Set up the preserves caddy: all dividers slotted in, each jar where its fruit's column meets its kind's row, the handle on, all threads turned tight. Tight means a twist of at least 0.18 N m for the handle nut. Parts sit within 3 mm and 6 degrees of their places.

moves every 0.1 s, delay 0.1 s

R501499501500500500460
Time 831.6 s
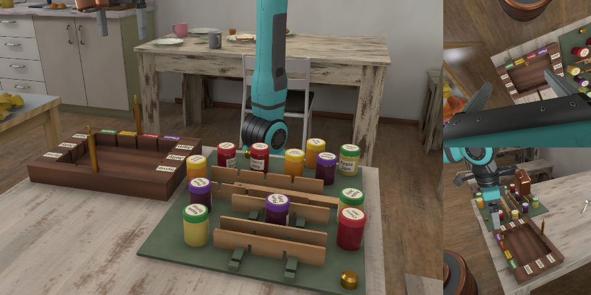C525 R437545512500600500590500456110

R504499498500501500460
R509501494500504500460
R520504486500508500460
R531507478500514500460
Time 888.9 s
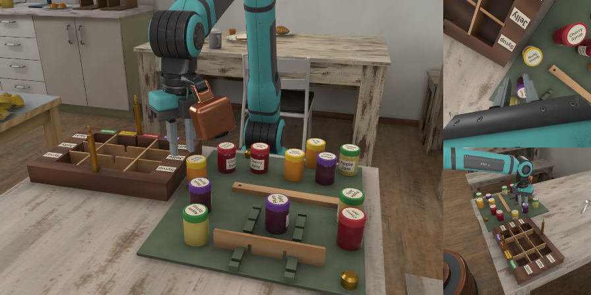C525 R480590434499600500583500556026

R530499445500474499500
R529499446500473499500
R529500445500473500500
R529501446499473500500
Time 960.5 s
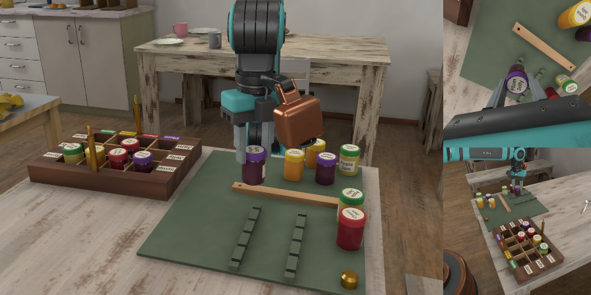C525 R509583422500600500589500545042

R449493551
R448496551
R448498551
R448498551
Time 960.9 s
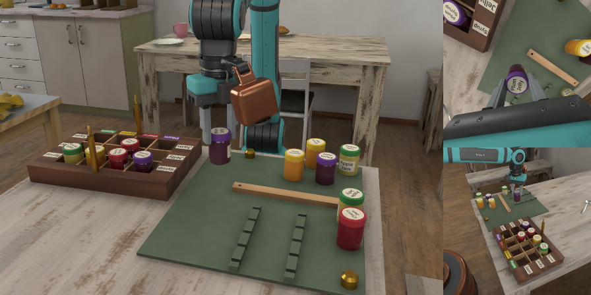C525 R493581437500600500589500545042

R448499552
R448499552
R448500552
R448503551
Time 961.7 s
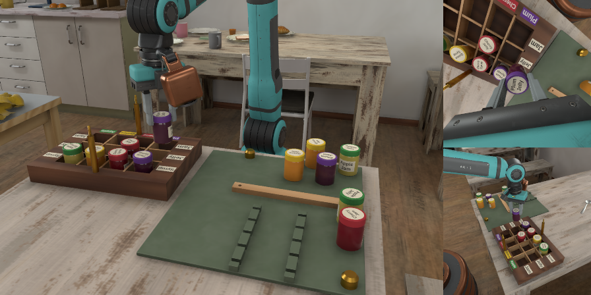C525 R461585467500600500589500545042

R483526517
R492523509
R497515504
hold
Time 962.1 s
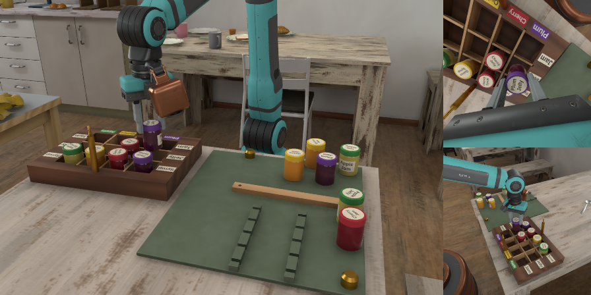C525 R457593471500600500589500545042

hold
hold
R501499500
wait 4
R502499500
hold
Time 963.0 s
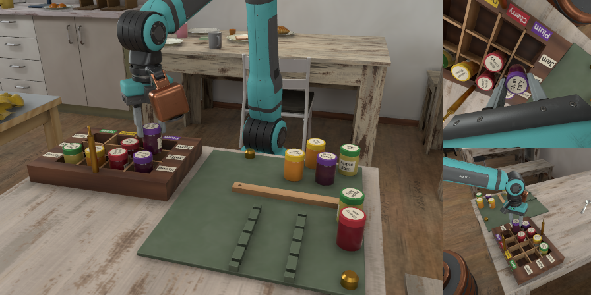C525 R457594471500600500589500545042

hold
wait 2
R500503501
R500509501
R500519501
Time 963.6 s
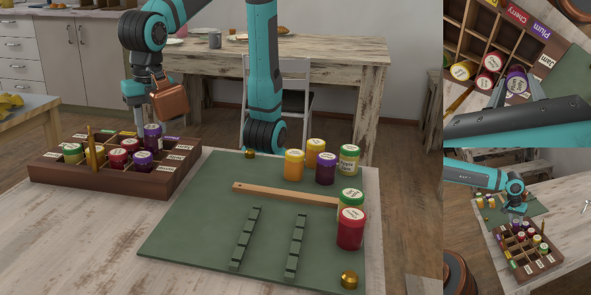C525 R457594471500600500589500545042

R500527501
R501527501
R500522500
R501513501
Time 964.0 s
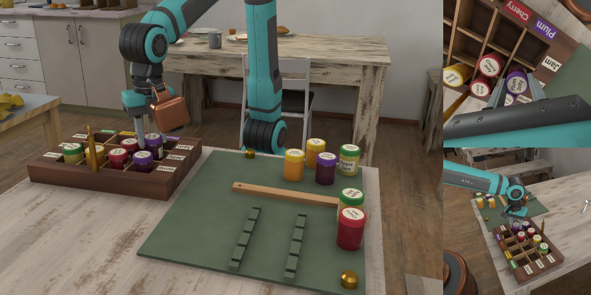C525 R457602471500600500589500545042

R501507500499499500511
hold
hold
R500500501500500500500
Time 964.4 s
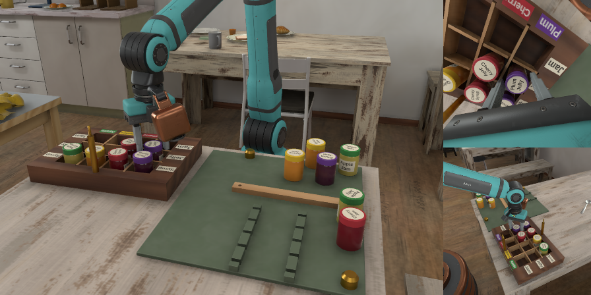C525 R457605471500600500589500545053

hold
hold
hold
R501491501
R501483501
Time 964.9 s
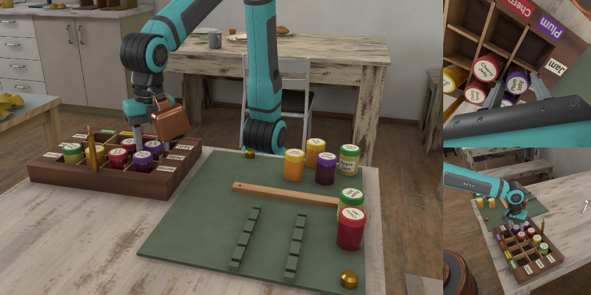C525 R457605471500600500589500545053

R502469500
R504461500500500500506
R514461498500501500500
R528467496500502500500
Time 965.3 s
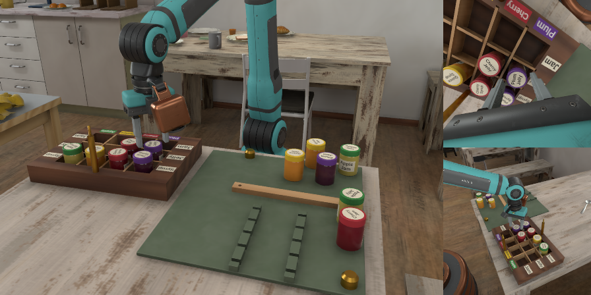C525 R457598471500600500589500545058

R546479492500504500500
R561488490500505500500
R572495488500505500500
R576498488500505500500
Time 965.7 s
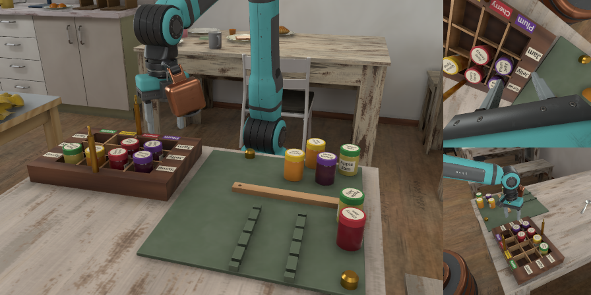C525 R471590468500600500591500542059

R578499487500505500500
R578499487500506500500
R578499487500506499500
R578499487499506499500
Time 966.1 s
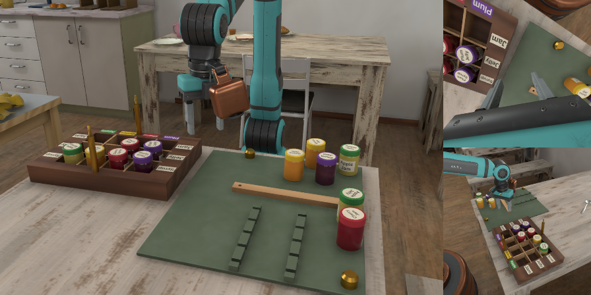C525 R495590464499600500593501536059

R578499487499506499500
R578500487499505499500
R577502488500505499500
R573504488500505499500
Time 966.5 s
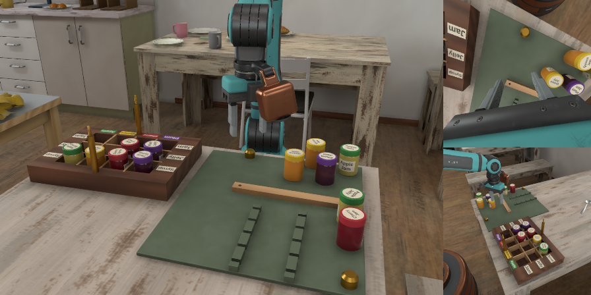C525 R519590460499600500595501531059

R560507490500505499500
R545509493
R527513496
R513516499
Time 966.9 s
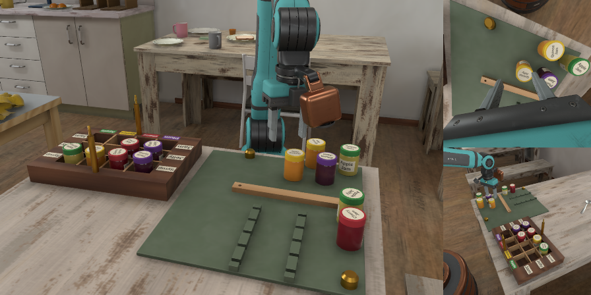C525 R537592457499600500597500526059

R504513500
hold
hold
R500499501
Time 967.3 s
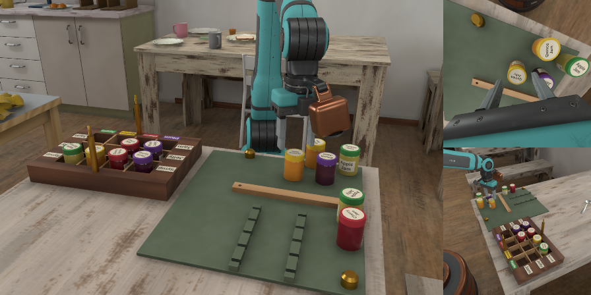C525 R540596457500600500597500526059

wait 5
R499498502
hold
hold
R499502501
R499507501
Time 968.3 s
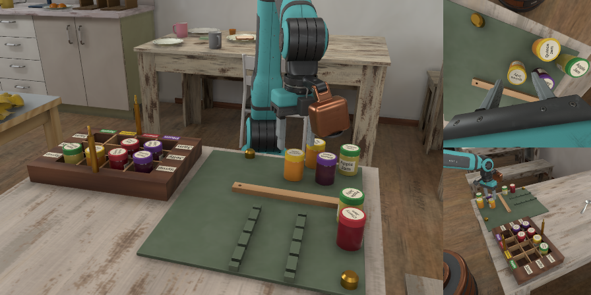C525 R539596457500600500597500526059

R499515500
R500521501
R500521501
R500517502
